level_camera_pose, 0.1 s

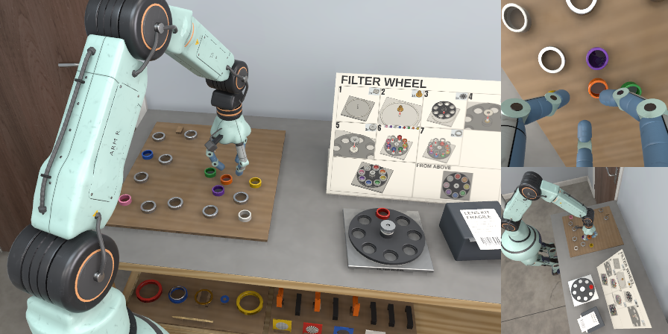R -61 758 948, 1 100 -1, -53 1 85, 40, tips 0 -28 147, 25 14 146, -24 14 147. Base. Camera 829, -1 63 78, 100 2 0
R485690487501600499447501585040t500500500i500500500m500500500 B500500500

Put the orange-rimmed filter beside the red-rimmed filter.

R480690489500600500444500583040m501499500
